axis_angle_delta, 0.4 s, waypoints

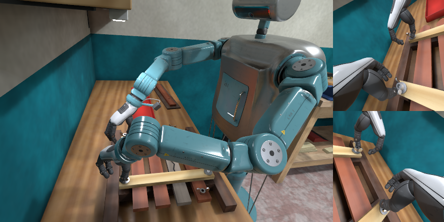R 619 78 90, 1 -1 -100, 93 38 1, 33, tips 14 25 124, 22 73 125, 4 72 125. L 639 261 91, 0 0 -100, -74 67 0, 31, tips 16 -26 124, 21 -73 125, 4 -72 125. Base. Camera 614 654 520, -24 -85 -47, -97 23 8

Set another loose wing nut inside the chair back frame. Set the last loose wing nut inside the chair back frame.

right position: 0.2 -3.2 0.1; rotation: 0.27 0.69 -0.68 0.2; gripper: 3.6; thumb: 0.1 -0.2 0.0; middle: 0.0 0.0 0.0
left position: -2.5 -2.0 -0.1; rotation: -0.33 0.52 -0.79 0.2; gripper: 3.6; thumb: -0.2 0.5 0.1; index: 0.0 0.0 0.0; middle: 0.0 0.0 0.0
base: 0.0 0.0 0.0
